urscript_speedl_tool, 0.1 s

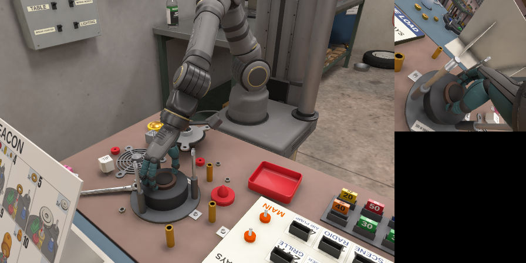R -81 414 486, 0 100 0, -71 0 -71, 48, tips 12 7 105, 20 68 105, 5 68 105. Base. Camera 470, -1 52 85, 100 2 0

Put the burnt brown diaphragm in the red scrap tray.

speedl(in_tool([-0.004, 0.001, -0.039, 0.00, 0.00, 0.00]), a=5)
rq_move(151)
set_thumb([0.000, 0.000, 0.000])
set_index([0.000, 0.000, 0.000])
set_middle([0.000, 0.000, 0.000])
set_base([0.000, 0.000, 0.00])
